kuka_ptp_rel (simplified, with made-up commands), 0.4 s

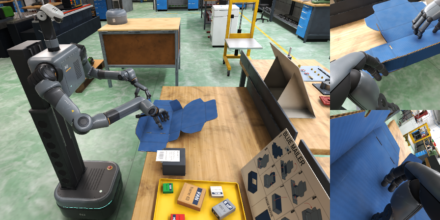R joints 37 26 -44 84 57 -50 -49, 630 -15 21, 36 1 -93, 11 99 5, 58, tips 16 9 124, 27 84 125, 6 83 124, -16 84 121. L joints -16 42 -10 127 40 -55 31, 460 234 48, -2 -40 -92, -100 4 0, 62, tips 17 -7 124, 27 -85 125, 6 -86 125, -16 -86 121. Torso joints 675. Base. Camera 763 -1159 843, -8 84 -53, 100 8 -4

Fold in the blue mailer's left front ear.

R: PTP_REL {A1 -0.09, A2 0.12, A3 0.02, A4 0.22, A5 -0.02, A6 -0.02, A7 0.07}
R: GRIP(41.7)
R: SET_thumb({thumb_x 0.3, thumb_y 0.9, thumb_z -0.2})
R: SET_index({index_x 0.0, index_y -1.4, index_z -1.2})
L: PTP_REL {A1 11.56, A2 -2.37, A3 -4.29, A4 -6.17, A5 -1.62, A6 -3.74, A7 3.39}
